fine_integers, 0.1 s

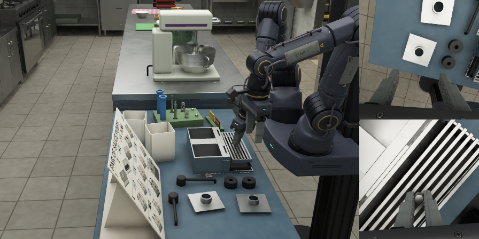R 308 10 73, 19 -19 -96, -70 -71 0, 13. L 340 352 270, 0 0 -100, 18 -98 0, 58. Base. Camera 668 1473 820, -8 -91 -40, -100 8 1
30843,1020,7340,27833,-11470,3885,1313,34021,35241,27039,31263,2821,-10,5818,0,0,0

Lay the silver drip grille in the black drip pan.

31181,937,6482,27831,-11472,3885,0,34044,35274,27019,31268,2823,-15,5818,4,0,3
